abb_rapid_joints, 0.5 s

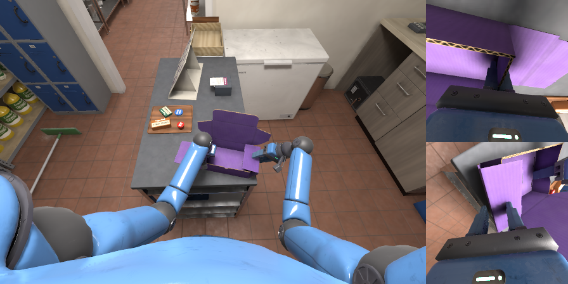R joints 11 11 90 37 -96 3, 527 -168 82, 16 57 -80, 9 80 59, 40. L joints -17 13 83 -3 -81 11, 551 82 21, 26 -3 -97, 10 99 0, 7. Torso joints 804. Base. Camera 96 6 837, 55 6 -83, 10 -99 0
T_ROB_R: MoveAbsJ [10.9,10.6,90.2,36.6,-96.2,2.8], vmax, fine, tool0;
T_ROB_R: g_MoveTo 40.2;
T_ROB_L: MoveAbsJ [-16.9,12.6,83.1,-2.6,-80.9,11.0], vmax, fine, tool0;
T_ROB_L: g_MoveTo 6.6;
Set_torso [803.5];
Set_base [0.0,0.0,0.0];

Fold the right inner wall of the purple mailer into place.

T_ROB_R: MoveAbsJ [0.6,8.5,97.4,23.0,-92.5,11.8], vmax, fine, tool0;
T_ROB_R: g_MoveTo 45.2;
T_ROB_L: MoveAbsJ [-16.7,12.8,81.1,-2.5,-79.5,10.8], vmax, fine, tool0;
T_ROB_L: g_MoveTo 0.8;
Set_base [0.0,0.1,0.0];
